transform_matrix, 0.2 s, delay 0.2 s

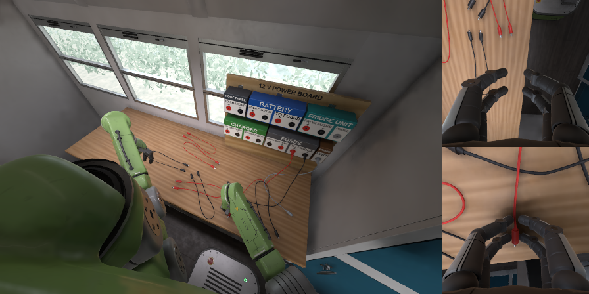R 358 83 16, 9 -1 -100, -13 -99 0, 6, tips 18 -10 147, 18 13 146, -18 14 146, -18 -15 146. L 325 526 222, 0 0 -100, -100 -2 0, 26, tips 18 21 147, 18 -21 147, -18 -21 147, -18 21 147. Base. Camera 103 33 821, 59 26 -76, 40 -92 0
right matrix: 0.988 -0.126 0.087 0.358 -0.125 -0.992 -0.014 0.083 0.088 0.003 -0.996 0.016; gripper: 0.006; thumb: 0.018 -0.010 0.147; index: 0.018 0.013 0.146; middle: -0.018 0.014 0.146; ring: -0.018 -0.015 0.146
left matrix: 0.022 -1.000 0.001 0.325 -1.000 -0.022 0.001 0.526 -0.001 -0.001 -1.000 0.222; gripper: 0.026; thumb: 0.018 0.021 0.147; index: 0.018 -0.021 0.147; middle: -0.018 -0.021 0.147; ring: -0.018 0.021 0.147
base: 0.000 0.000 0.000

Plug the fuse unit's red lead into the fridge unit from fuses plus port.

right matrix: 0.988 -0.126 0.087 0.358 -0.125 -0.992 -0.015 0.083 0.088 0.004 -0.996 0.013; gripper: 0.000; thumb: 0.018 0.000 0.147; index: 0.018 0.005 0.147; middle: -0.018 0.014 0.147; ring: -0.018 -0.014 0.146
